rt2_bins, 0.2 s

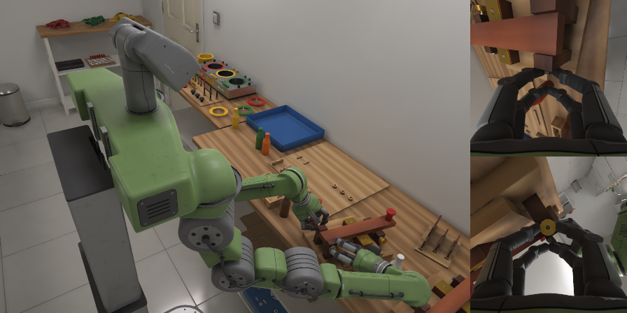R 536 -237 105, 0 94 -35, -83 20 53, 20, tips 18 -19 146, 18 18 146, -18 6 143, -18 -6 143. L 552 -117 93, 50 -13 -86, -83 20 -51, 8, tips 18 12 145, 18 -12 145, -18 -6 145, -18 4 145. Base. Camera -140 -634 961, 44 67 -59, 85 -52 4

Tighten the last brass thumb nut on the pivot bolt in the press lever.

0 127 128 128 122 105 129 213 128 123 129 128 135 130 128 132 130 128 124 130 128 128 128 128 128 128 255 128 128 128 128 128 128 128 128 128 128 128 128 128 128 128
